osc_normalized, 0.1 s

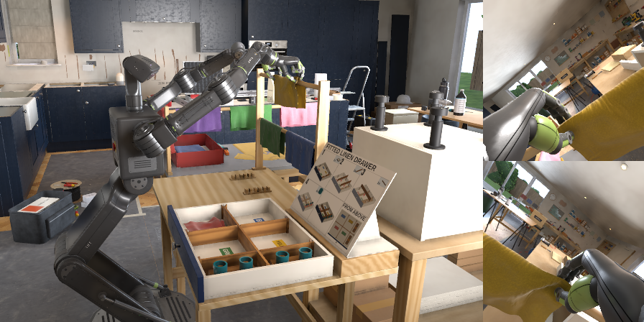R 699 -86 547, 50 -3 -86, 86 -6 51, 6, tips 15 37 123, 24 57 125, 6 58 124, -10 42 56, -22 42 51. L 720 149 541, 50 -3 -86, -86 7 -50, 16, tips 15 -29 125, 23 -61 126, 6 -61 126, -10 -41 57, -22 -41 52. Base. Camera -221 -1701 717, 37 89 -28, 93 -38 0

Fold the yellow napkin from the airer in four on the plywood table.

[-0.010, -0.001, 0.010, 0.000, 0.000, 0.000, 1.00, -0.004, -0.018, 0.008, 0.000, 0.013, 0.004, 0.003, 0.016, 0.006, 0.000, 0.000, 0.000, 0.000, 0.000, 0.000, -0.008, 0.001, 0.011, 0.000, 0.000, 0.000, 1.00, 0.000, 0.000, 0.000, 0.000, 0.000, 0.000, 0.000, 0.000, 0.000, 0.000, 0.000, 0.000, 0.000, 0.000, 0.000, 0.000, 0.000, 0.000]
